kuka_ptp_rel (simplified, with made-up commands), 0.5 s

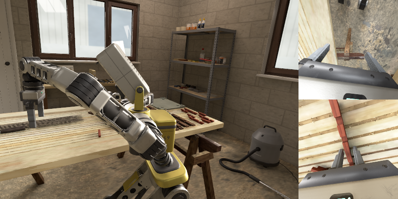R joints 92 133 -93 117 -92 90 -120, 135 -553 764, 0 0 -100, 97 24 0, 30. L joints 135 6 -113 63 -43 97 -129, 457 23 1028, 0 0 -100, 0 100 0, 110. Torso joints 230. Base. Camera 243 804 1312, -29 -92 -25, -96 28 6

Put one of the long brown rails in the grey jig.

R: PTP_REL {A1 0.46, A2 0.08, A3 -0.56, A4 0.01, A5 -0.39, A6 -0.09, A7 -0.05}
R: GRIP(0.0)
L: PTP_REL {A1 -0.08, A2 0.11, A3 -0.05, A4 0.35, A5 -0.06, A6 -0.28, A7 0.12}
SET_torso({t1 1.7})
